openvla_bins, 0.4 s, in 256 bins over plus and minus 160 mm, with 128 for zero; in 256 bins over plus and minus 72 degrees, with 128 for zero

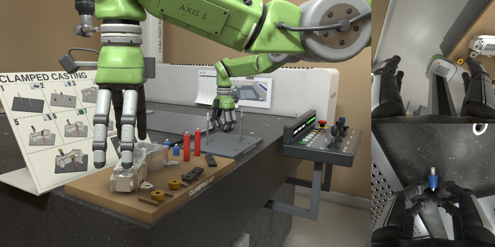R 154 28 1330, -2 98 20, 69 16 -71, 13, tips 19 -14 146, 18 15 146, -18 5 143, -18 -6 143. L -96 32 498, -2 98 21, 0 -21 98, 126, tips 18 74 147, 18 -74 147, -18 -74 147, -18 74 147. Base. Camera 1157, 2 -98 -20

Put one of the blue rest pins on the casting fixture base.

128 119 126 129 138 129 0 128 128 128 128 128 128 128 128 128 128 128 128 128 128 128 128 128 128 255 128 128 128 128 128 128 128 128 128 128 128 128 128 128 128
